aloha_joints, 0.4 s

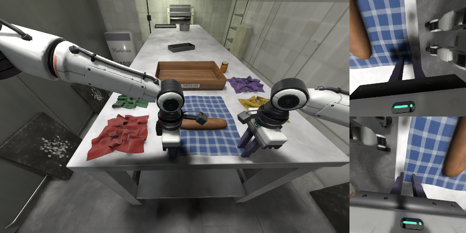R joints 81 63 -81 121 87 -93 -33, 381 -269 14, -1 -1 -100, 100 1 -1, 28. L joints 112 11 -115 105 107 -65 -4, 378 10 14, 0 0 -100, -100 -1 0, 28. Torso joints 398. Base. Head 0 45. Camera 150 0 430, 71 0 -70, 0 -100 0
[1.958, 0.196, -2.009, 1.841, 1.871, -1.143, -0.065, 0.22, 1.409, 1.106, -1.419, 2.112, 1.515, -1.623, -0.577, 0.22, 0.398, 0.000, 0.000, 0.000, -0.001, 0.783]

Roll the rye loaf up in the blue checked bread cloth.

[1.945, 0.196, -2.010, 1.811, 1.875, -1.150, -0.092, 0.04, 1.404, 1.097, -1.420, 2.088, 1.511, -1.613, -0.593, 0.05, 0.397, 0.000, 0.000, 0.000, -0.003, 0.783]
